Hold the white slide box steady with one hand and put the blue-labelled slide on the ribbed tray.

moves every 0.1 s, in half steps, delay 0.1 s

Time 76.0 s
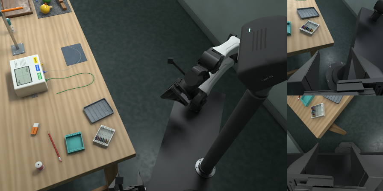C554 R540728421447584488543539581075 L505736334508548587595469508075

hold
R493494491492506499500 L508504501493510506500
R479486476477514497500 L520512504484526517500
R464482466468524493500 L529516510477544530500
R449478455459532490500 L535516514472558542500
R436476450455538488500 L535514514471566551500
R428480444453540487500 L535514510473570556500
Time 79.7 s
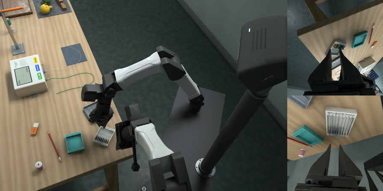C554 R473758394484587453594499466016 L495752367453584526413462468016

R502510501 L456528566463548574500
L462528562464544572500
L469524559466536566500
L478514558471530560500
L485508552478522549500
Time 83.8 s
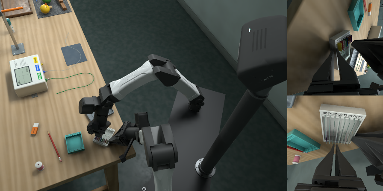C554 R471770386485587453594498467004 L483775385426559532442420512008

hold
hold
hold
hold
hold
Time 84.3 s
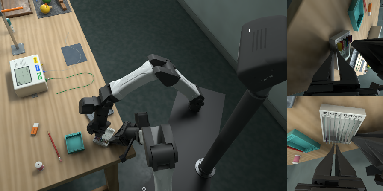C554 R471770386485587453594498467004 L483775385426559532442420512008

hold
hold
hold
hold
R508532507505500493500
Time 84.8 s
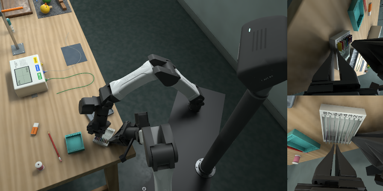C554 R471770386485587453594498467004 L483775385426559532442420512008

R506536511507502492500
R507540514
R507542514507502492500
R507540514507502492500
R506538511
R506536511
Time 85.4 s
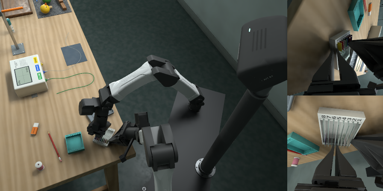C554 R472772387486588454594497466004 L483775385426559532442420512008

hold
hold
hold
R502514505503500497497
R499498502500500500500
R502478501
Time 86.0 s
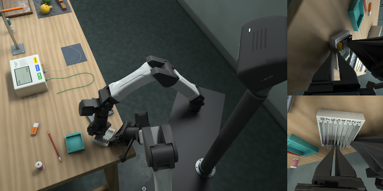C554 R472773387487588454594496466004 L483775385426559532442420512008

R506460502499500502500
R506452502
R507446503
R506436507502502505500
R504426510503502508500
R503422510503502510500
R501424509503502510500
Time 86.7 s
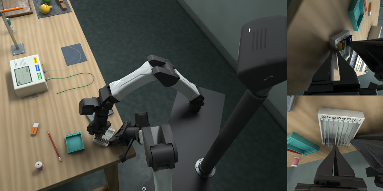C554 R472770387486588454594497466000 L483775386426559532442420512008

R501438509
hold
hold
hold
R498446506492510499500
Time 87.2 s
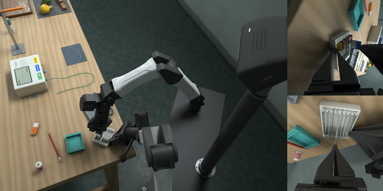C554 R472764387484587454594499466000 L483775386426559532442420512008

R499430508480518490500
R497438518472528480500
R493452532466536473500
R494470545464542468500
R503486551463544463500
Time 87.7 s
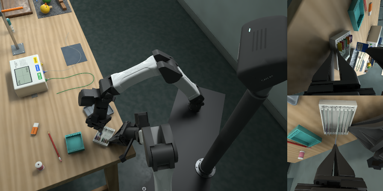C554 R471760390485585449591491459000 L483775386426559532442420512008

R505496552462544461500
R500500552459544462500
R493502553458544461500
R489500554458544461500
R489498554457544463500
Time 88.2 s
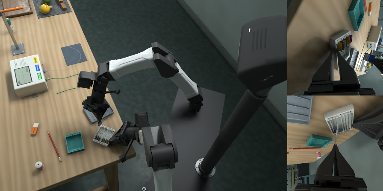C554 R469758402483577438575469441000 L483775386426559532442420512008

R490498552457544463500
R492498551457544463500
R490502552456544465500
R479502556456544469500
R470504561458542476500
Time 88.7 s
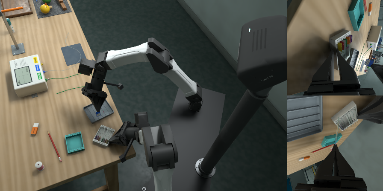C554 R466758414477566429551446433000 L483775386426559532442420512008

R465506565459542479500
R467510564461542480500
R478524558462540478500
R490538550461538473500
R499544540466534473500
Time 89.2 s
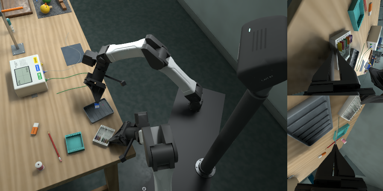C554 R463759427467556424525427436000 L483775386426559532442420512008

R505550530468528474500
R509550521473522476500
R507542514478516480500
hold
R504524502487508490500
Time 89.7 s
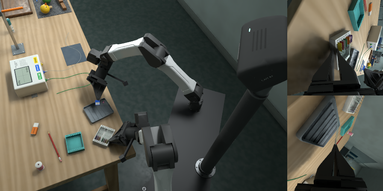C554 R463764434461550422506417444000 L483775386426559532442420512008

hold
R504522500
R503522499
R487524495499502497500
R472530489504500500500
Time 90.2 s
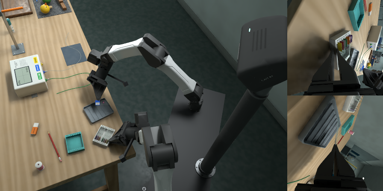C554 R463765434460549422503416446000 L483775386426559532441420512008

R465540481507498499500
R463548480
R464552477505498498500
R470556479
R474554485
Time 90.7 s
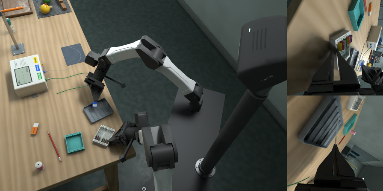C554 R459768432461549422505417445000 L483775386426559532441420512008

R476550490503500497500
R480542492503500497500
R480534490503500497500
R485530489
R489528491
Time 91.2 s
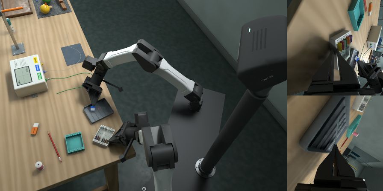C554 R457773430462549422504416445000 L483775386426559532441420512008

R490528494
hold
R491526496
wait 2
R496518498507500499500
R501512498508500497507
R501510498
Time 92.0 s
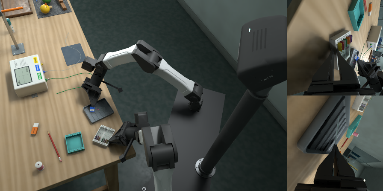C554 R456774429463549421503416446000 L483775386426559532441420512008

hold
hold
R502508496505500498505
R502508496507500499500
R501510498508500497500 L506528490
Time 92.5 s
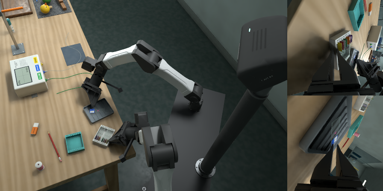C554 R456774429463551422503417444008 L483775386426559532441420512008

R504504502512496496500 L506504496497504492500
R507496503515492495500 L507478499498504495500
R506484502514490497500 L508470497
R503470503 L510466491495502496500
R524452510498494499500 L518454483496498498500
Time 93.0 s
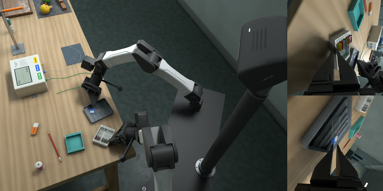C554 R457774430464554424502419441008 L483774385426559531441420513008

R545434521486498497514 L528442475497494503514
R546406545484500502500 L542430467500492504500
R536382565487502510528 L558420465502494505537
R524396579490504513500 L563422468504496506500
R513424574495504513500 L558434470505498504500
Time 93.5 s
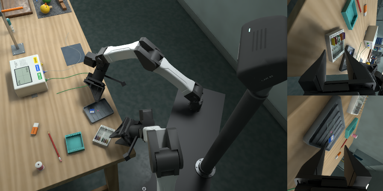C554 R462768434466552422500417444043 L488766384426560531441420513044

R506448550495502511500 L539456473
L520476472
hold
hold
hold
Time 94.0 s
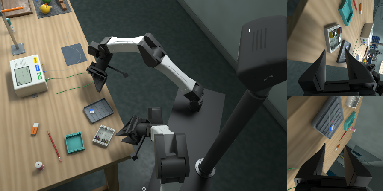C554 R463761444462550422502417445045 L495759382426558533442420511045

hold
hold
hold
hold
hold
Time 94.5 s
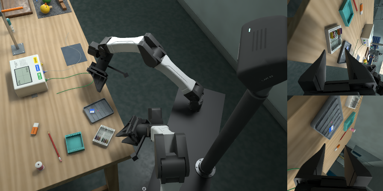C554 R463761444462550422501416445045 L495759382426559533442420511045

hold
hold
hold
hold
hold
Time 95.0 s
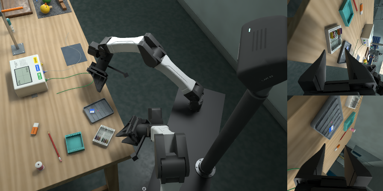C554 R463761444462550422501416445045 L495759382426559533442420511045

done
